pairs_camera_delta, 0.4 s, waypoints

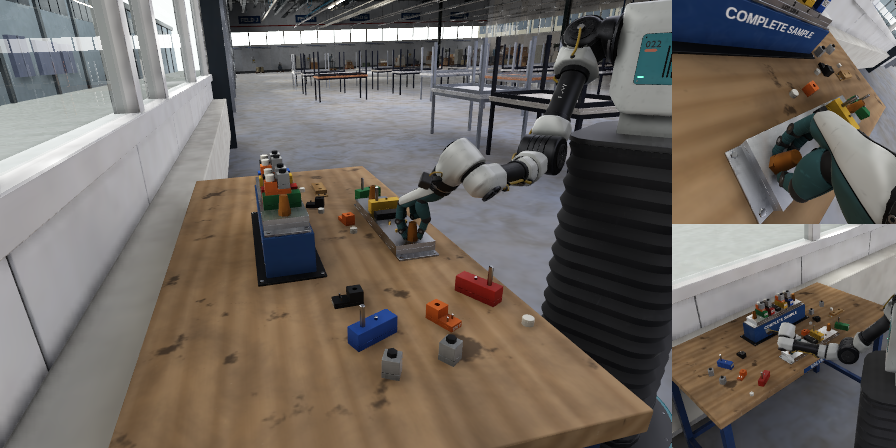R 184 25 1001, 3 93 37, -70 -24 67, 12, tips 6 34 122, 25 60 124, 6 62 124, -10 43 56, -22 42 51. Base. Camera 1327, -4 -93 -37

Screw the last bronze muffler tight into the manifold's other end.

position x=+0 y=-1 z=+1 rotation rx=+0.0 ry=+0.0 rz=-0.1 grip=+2 thumb thumb_x=-1 thumb_y=-3 thumb_z=+0 index index_x=+0 index_y=+2 index_z=+0 middle middle_x=-2 middle_y=+2 middle_z=+0 ring ring_x=+0 ring_y=+0 ring_z=+0 little little_x=+1 little_y=-1 little_z=+0 | base forward=+0 left=+0 turn_left=+0.0
